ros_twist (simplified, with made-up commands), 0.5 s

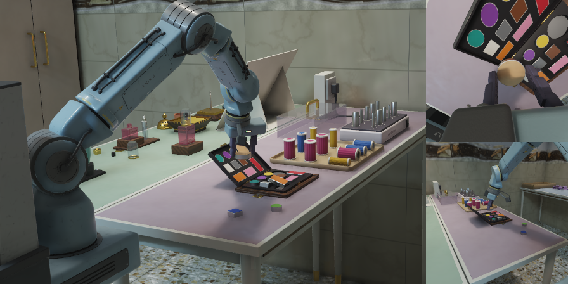R 672 -58 910, 20 23 -95, 76 -65 0, 45. Camera -925 -1009 1375, 82 52 -23, 53 -85 -5

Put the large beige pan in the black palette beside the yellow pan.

twist: {linear: {x: 0.193, y: -0.057, z: -0.073}, angular: {x: 0.00, y: 0.01, z: -0.11}}
gripper: {position: 0.040}
